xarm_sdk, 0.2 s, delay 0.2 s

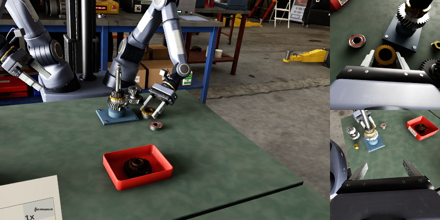R 439 -259 967, 27 72 -64, 94 -35 0, 105. L 478 129 818, 26 -72 -64, -94 -34 0, 59. Base. Camera 1486 -346 1362, -79 43 -43, 43 90 10
right.set_servo_cartesian([439.3, -258.5, 966.6, 179.9, -50.0, 69.7])
right.set_gripper_position(808)
left.set_servo_cartesian([477.8, 128.6, 817.8, -180.0, -49.9, -70.4])
left.set_gripper_position(457)
base.move(0.0, 0.0, 0.0)

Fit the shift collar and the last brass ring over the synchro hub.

right.set_servo_cartesian([439.4, -258.6, 966.5, 179.9, -50.0, 69.7])
left.set_servo_cartesian([477.5, 129.0, 879.7, -180.0, -50.0, -70.4])
left.set_gripper_position(381)
base.move(-0.1, -0.1, 0.0)
